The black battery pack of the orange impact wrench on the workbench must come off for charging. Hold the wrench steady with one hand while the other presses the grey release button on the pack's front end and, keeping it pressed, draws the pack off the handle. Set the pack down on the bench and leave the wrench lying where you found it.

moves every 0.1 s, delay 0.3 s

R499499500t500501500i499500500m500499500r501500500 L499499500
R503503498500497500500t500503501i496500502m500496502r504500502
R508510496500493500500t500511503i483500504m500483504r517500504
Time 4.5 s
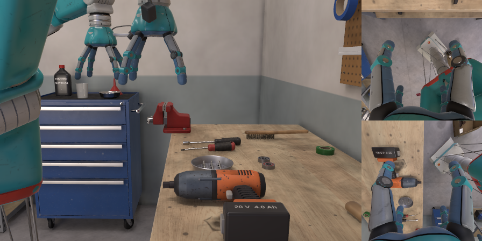C511 R490512399500600500431500572126t500427623i572500623m500572623r428500623e467465330 L447514470501600500570499429126t500573623i573500623m500427623r427500623e391474513

R515518494500488499500t500504501i495500502m500495502r505500502 L500499499
R520524492501484499500t500510502i485500503m500485503r515500503
R522527492501482499500t500499499i502500499m500502499r498500499
R523527491500482499500t500506501i490500501m500490501r510500501
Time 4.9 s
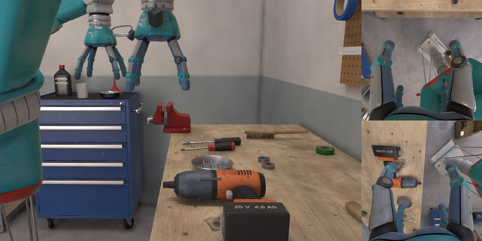C511 R493515398500600500425500567116t500434625i563500626m500563626r437500626e469467329 L447514470501600500570499429126t500573623i573500623m500427623r427500623e391474513

R523527492500482499500t500493497i511500496m500511496r489500496e516524494
R523527493500481499500e512520495
R522527495500481499500t500493498e514523497
R521525498500481499500e521538498
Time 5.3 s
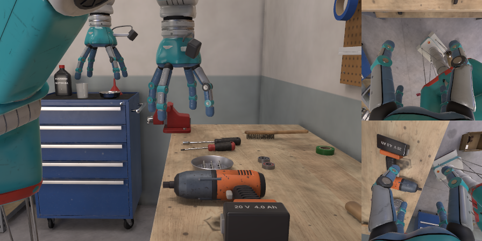C511 R503528394501600501411500545106t500438626i557500627m500557627r443500627e477478326 L447514470501600500570499429126t500573623i573500623m500427623r427500623e391474513

R521523502501481499500e527551501
R520521507500482499500e527551507
R518518512500482499500e524543514
R516517516500481499500
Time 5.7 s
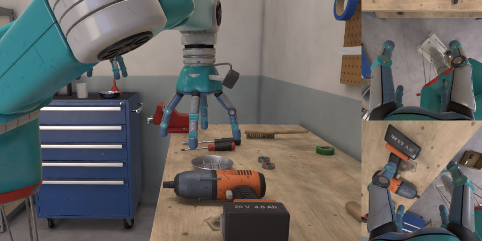C511 R513540393501600502401501517125t500431623i569500623m500569623r431500623e484490324 L447514470501600500570499429126t500573623i573500623m500427623r427500623e391474513

R515516519499481500500
R515514523499482500500e518522525
R514512527500482500500e517515527
R512510530500481499500e515509528
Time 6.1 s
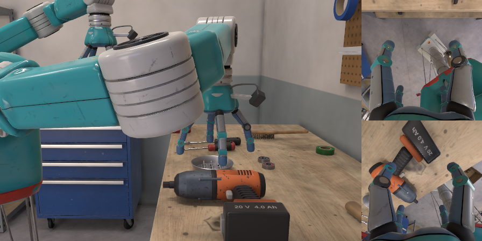C511 R520548398501600502401501489126t500430623i569500623m500569623r431500623e495509329 L447514470501600500570499429126t500573623i573500623m500427623r427500623e391474513

R511511531500481499500e514510531
R512509532500482500500e513505532
R512510532500482500500e511505532
R512510531500481500500e509507531
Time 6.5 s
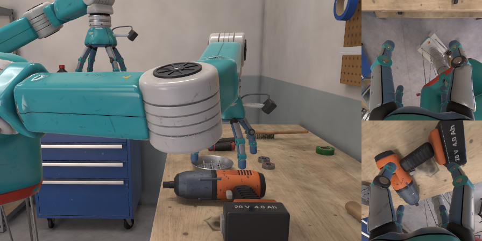C511 R526554410501600501408501462126t500430623i569500623m500569623r431500623e502517342 L447515470500600500570499429126t500573623i573500623m500427623r427500623e391474513

R511508527500483499500e507508529
R508507521500488499500
R505503513500492500500
hold
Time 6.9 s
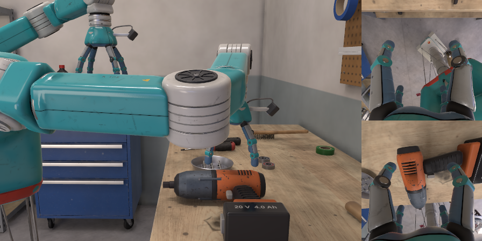C511 R532559424500600500422500438126t500430623i569500623m500569623r431500623e507520356 L447515470501600500570499429126t500573623i573500623m500427623r427500623e391474513

hold
R499499499
hold
hold
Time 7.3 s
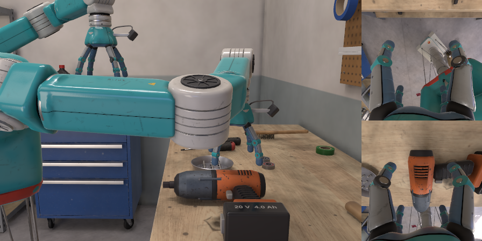C511 R534561429500600500428500430126t500430623i569500623m500569623r431500623e509522363 L447514470500600500570499429126t500573623i573500623m500427623r427500623e391474513

R499498499
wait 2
R499499499
R499504499
R500511500500500499500
R500518500
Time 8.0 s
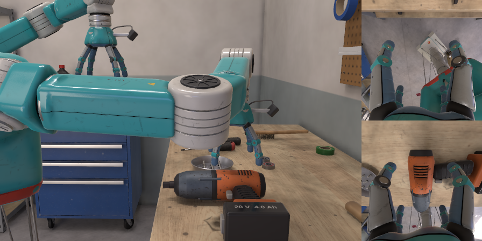C511 R534561429500600500428500430126t500430623i569500623m500569623r431500623e509522363 L447514470500600500570499429126t500573623i573500623m500427623r427500623e391474513

R500523500
R499525500500501499500
R500525501
R499525500500500499500
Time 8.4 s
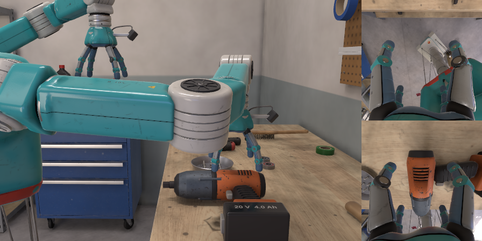C511 R534566429501600500428500430126t500430623i569500623m500569623r431500623e508524362 L447514470500600500570499429126t500573623i573500623m500427623r427500623e391474513

R500524500
R500520500500500499500
R500514500
R499507500
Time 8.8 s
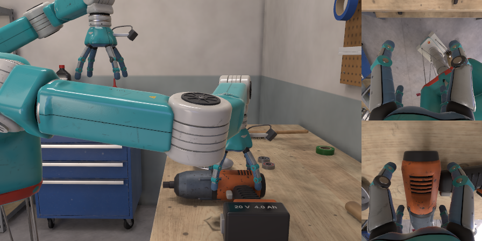C511 R534577429502600500428501431126t500430623i569500623m500569623r431500623e508529362 L447514470500600500570499429126t500573623i573500623m500427623r427500623e391474513

hold
hold
Rt500505500m500496500r504500500
Rt500506500m500495500r505500500
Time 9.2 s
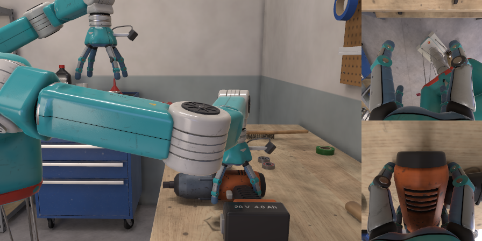C511 R534584429503600499428501431126t500430623i570500623m500569623r431500623e507532362 L447514470500600500570499429126t500573623i573500623m500427623r427500623e391474513

hold
Rt500503500m500496500r504500500
R499499499m500496500r504500500
Rm500496500r504500500
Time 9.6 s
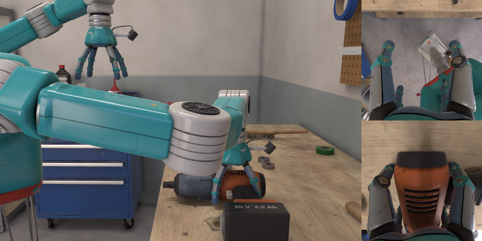C511 R534584430503600499428501431118t500435623i570500623m500566623r434500623e507532362 L447514470500600500570499429126t500573623i573500623m500427623r427500623e391474513

Rt500502500m500496500r504500500
Rt500502500m500496500r504500500
Rt500502500m500496500r504500500
Rt500502500m500496500r504500500
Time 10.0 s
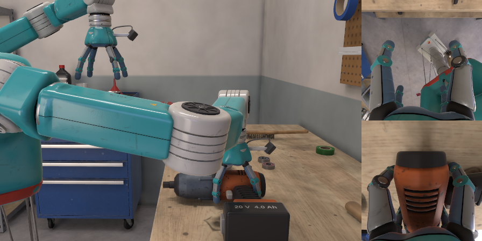C511 R534584429503600499428502431110t500438623i570500623m500561623r439500623e507532362 L447514470500600500570499429126t500573623i573500623m500427623r427500623e391474513

Rt500502500m500495500r505500500
Rt500497500m500495500r505500500
Rt500504501i490500503m500492501r508500501
Rt500519500i469500504m500473498r527500498
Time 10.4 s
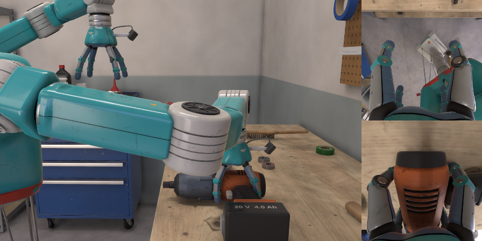C511 R534584429503600499428501431103t500440623i570500623m500557623r443500623e507532362 L447514470500600500570499429126t500573623i573500623m500427623r427500623e391474513

Rt500533497i450500499m500456490r544500490
Rt500533496i451500496m500451486r548500486
R498497498t500528496i459500496m500451485r546500486
R498492498499502500500t500527497i461501497m499452487r545501487
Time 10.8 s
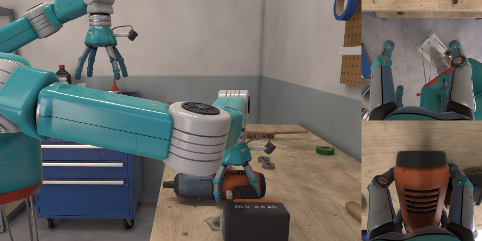C511 R534584430503600499428502430097t500443624i563500625m500553623r447500623e507532362 L447514470500600500570499429126t500573623i573500623m500427623r427500623e391474513

R498485498497502500500i461501497m499455488r544501487
R499475499495501500500i461501497m498455488r544501487
R498466500493501500500i457500494r542500488
R498463499491501500500
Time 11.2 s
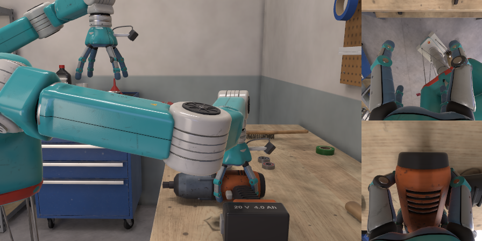C511 R534585429503600498428501430090t500448623i555500625m500551623r451500623e507532362 L448515470500600500570500429126t500573623i573500623m500427623r427500623e391474513

R497459500489501501500
R498465500489500501500e504480520
R498474500491500501500e503483517
R497485499e501490510
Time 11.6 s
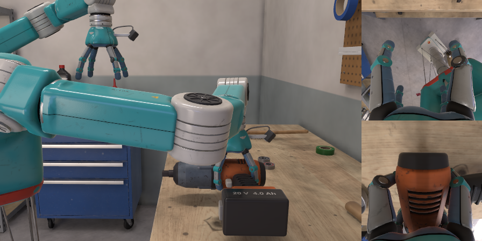C511 R534576429503600493428498431090t500448623i555500625m500551623r452500623e508528364 L448514470500600500570500429126t500573623i573500623m500427623r427500623e391474512

R497490499494500501500e501494510
Re501497510
R498492500
R498491500495501500500
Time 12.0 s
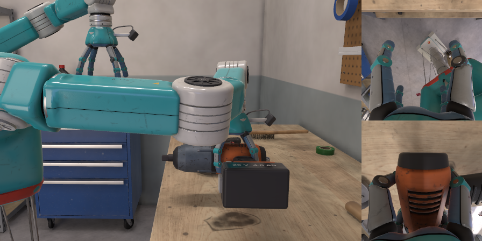C511 R534567429503599487427493432090t500448623i555500625m500551623r452500623e509522368 L448514470500600500570500429126t500573623i573500623m500427623r427500623e391473513

R498492499496504500500e501494508 L498501498500502497500
R498492499497508501500e501490506 L498505496501504495500
R498492499497513501500e500492503 L499509496501506493500
R498492498496517500500e500496505 L499511495501508491500
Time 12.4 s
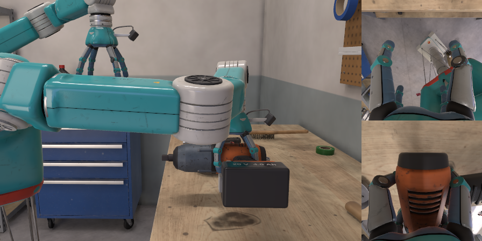C511 R534567429503599486427493432090t500448623i555500625m500551623r452500623e509522368 L448515470500600500570500429126t500573623i573500623m500427623r427500623e391474513

R498493498496518500500e500498505 L499512495501509490500
R498492499498518500500e500498503 L499512495501509489500
R497492499498518501500e499500500 L500513495501508490500
R498492499498518501500e499501501 L500512495501508490500
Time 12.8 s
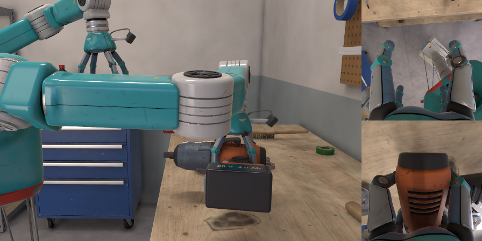C511 R534567429502599489418495443090t500448623i555500625m500551623r452500623e509520367 L449518469508600501565495424126t500573623i573500623m500427623r427500623e390475515

R498492499498517501500e499499500 L499513495501508490500
R498493498498517502500e500498502 L499513495501509490500
R498492498498518502500e500498502 L500513495502509490500
R498492499498518502500e499500500 L500512495502508490500
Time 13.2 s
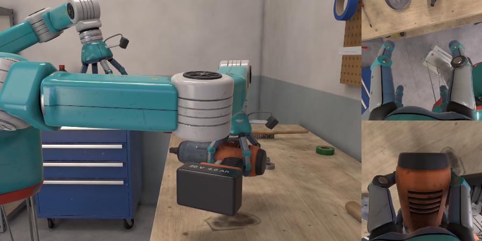C511 R534567429501600492405498468090t500448623i555500625m500551623r452500623e509520365 L450524467523597500553488416126t500573623i573500623m500427623r427500623e388477519

R498493499499517503500e499500500 L500512495501508490500
R498493499499517503500e500499502 L500513495501508490500
R498493499498518503500e500500503 L500513495501508490500
R497493498498518504500e500501503 L500513495501509490500
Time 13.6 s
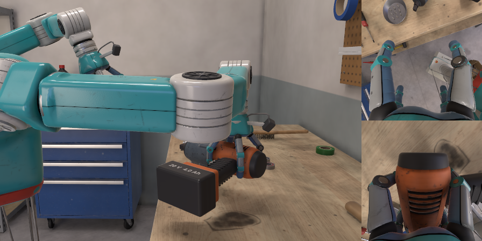C511 R534567428502600495400501495090t500448623i555500625m500551623r452500623e509520363 L451530465537593499540483410126t500573623i573500623m500427623r427500623e387480523

R497493499498518506500e499500501 L500512495501509490500
R497494498498518505500e500498502 L499513495501508490500
R498494499499518505500 L500512495501508490500
R498493499499517505500 L500513495501509490500
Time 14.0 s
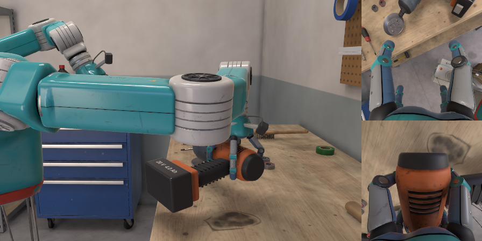C511 R534568428502600498403503525090t500448623i555500625m500551623r452500623e508521361 L453537463552585494523480405126t500573623i573500623m500427623r427500623e386484526

R498493499499517506500 L500513495501509490500
R497494499499518506500 L500513495501508490500
R497495499500518507500 L500512495502508490500
R498496498501518506500 L501512495502508490500
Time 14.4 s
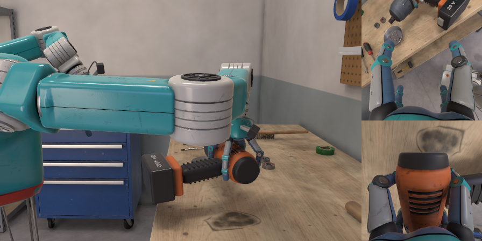C511 R534569428501600498412502548090t500448623i555500625m500551623r452500623e508520361 L454543461561578490510479403126t500573623i573500623m500427623r427500623e386491529

R498497498501518506500 L501513495501509490500
R498498498501518506500 L500513495501509490500
R497503499501516506500 L500513495501508490500
R497508499502514505500 L500512495501508490500
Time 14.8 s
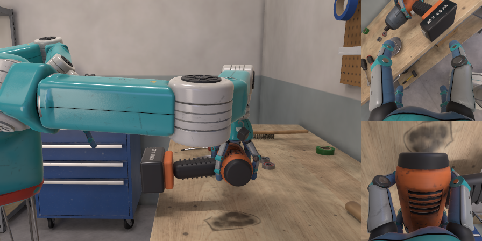C511 R534570428499600498428500570090t500448623i555500625m500551623r452500623e508521361 L455549459570569483494482402126t500573623i573500623m500427623r427500623e386499532

R498514499502508505500e499504499 L501512495501509490500e496523505
R498515499e498510498 L501512495501509490500
R498512499e498512497 L501513495501508490500e493535504
R497507499e499508497 L500513495501508490500e488546505
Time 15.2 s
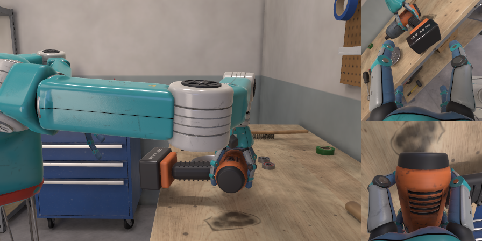C511 R534574427497600499449500586090t500448623i555500625m500551623r452500623e508523360 L456555457577559475479485403126t500573623i573500623m500427623r427500623e385510534

R498500500503500504500e499503497 L500509496501507491500e486550502
R498499500 L500506497501505493500e485548500
L499503498e490530499
Le496512499
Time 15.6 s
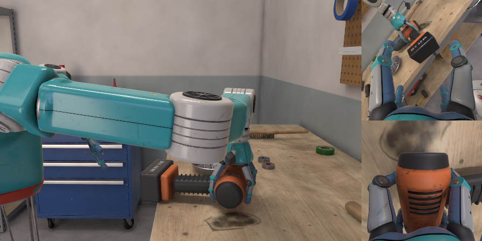C511 R534583427497600499453500588090t500448623i555500625m500551623r452500623e508527360 L457561455581548465465491407126t500573623i573500623m500427623r427500623e382524537

hold
hold
hold
hold
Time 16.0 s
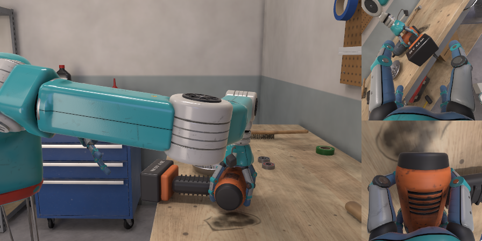C511 R534585427495600499453499588090t500448623i555500625m500551623r452500623e508528361 L458564454582542461459495409126t500573623i573500623m500427623r427500623e378538537

L497497499
L497496499
hold
hold
R498500499502501496500t500525498i461500496m500458490r538500490
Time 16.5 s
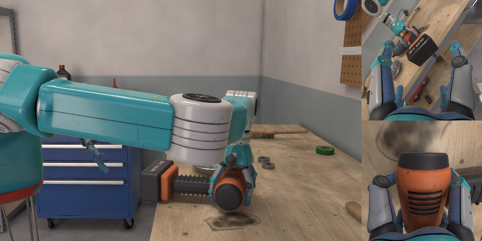C511 R534585427495600499453499588090t500448623i555500625m500551623r452500623e508528361 L457564454582542461459495409126t500573623i573500623m500427623r427500623e378538537

Rt500511500i482500501m500480499r518500499
R498500499t500499500i500500501m500500501r500500501
R499500499503500499500t500499500i501500501m500501500r499500500
Rt500499500i501500501m500501500r498500500
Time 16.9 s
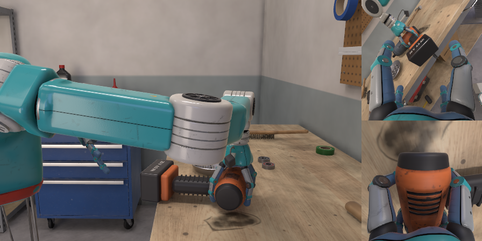C511 R534585427498600498453501588090t500448623i555500625m500552623r452500623e508528361 L457564454582542461459495409126t500573623i573500623m500427623r427500623e378537537

Rt500498500i501500501m500502500r498500499
Rt500491500i508500500m500511500r486500499
Rt500484500i511500499m500517500r479500499
Rt500485499i512500497r480500498
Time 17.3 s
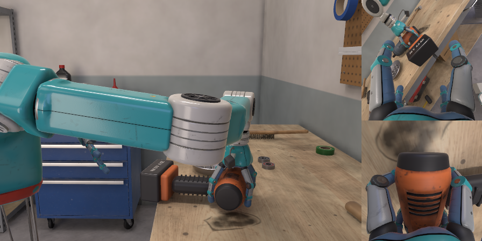C511 R534585427497600499453499588098t500444623i560500625m500555623r448500623e508528360 L457564454582542461459495409126t500573623i573500623m500427623r427500623e378537537

Rt500495500i509500497m500505500r492500500
Rm500499500r501500501
Rt500503501i499500500
R499498500
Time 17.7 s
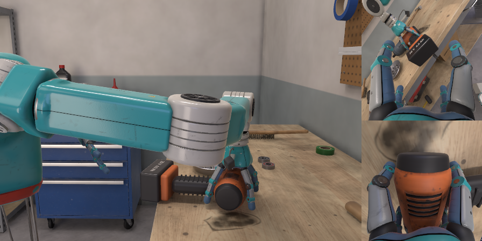C511 R533585427498600501453499588126t500428622i573500623m500572623r427500622e507528360 L457564454582542461459495409126t500573623i573500623m500427623r427500623e378537537

R499491500 L501499499
R499481499i497500500r501500500 L502500498e500507497
R500468499i496500500 L504501497e500511496
R500459499 L505502496e501512495
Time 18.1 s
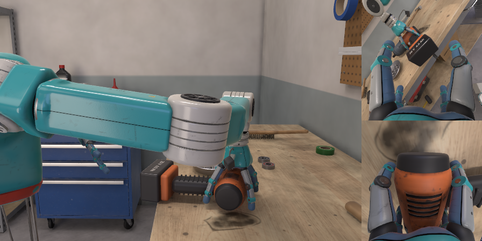C511 R533585427498600501453499588126t500430623i573500623m500570623r430500623e507528359 L457564454582542461459495409126t500573623i573500623m500427623r427500623e378537537

R499455499501499500500 L506502496e502511494
R496455499504498500500t500501500i498500500m500498500r501500500 L506502496e502510494
R489464499510495499500t500504500i495500500m500495500r505500500 L506502496e503508494
R481479499515492499500t500504500i495500500m500495500 L506502496
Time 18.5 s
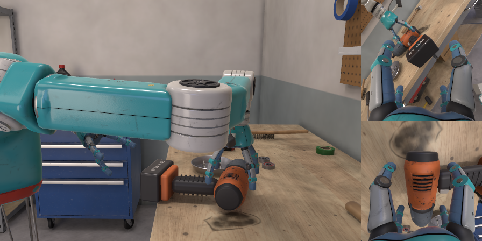C511 R534573427498600501453498588126t500431623i569500623m500570623r431500623e508523359 L459565453582542461459495409126t500573623i573500623m500427623r427500623e378541535

R476491498519490499500t500504500i495500500m500495500r504500500 L506502495
R475498499520489499500t500503500i495500500m500495500r504500500 L506502495
R476500500520489499500t500503500i495500500m500495500r504500500 L506502496
R476500500520489499500i495500500m500495500r504500500 L507502497
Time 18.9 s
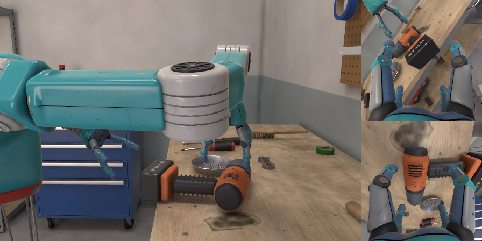C511 R528558427499598518445484582117t500434623i564500623m500565623r435500623e506517352 L462566451582542461459495409126t500573623i573500623m500427623r427500623e379544533

R476501500520489499500t500503500i495500500m500495500r504500500 L506502496
R476501500520489499500t500503500i495500500m500495500r504500500 L506502496
R476501500521489500500t500504500i495500500m500495500r504500500 L506502496
R476501500521489500500t500504500i495500500m500495500r504500500 L507502496
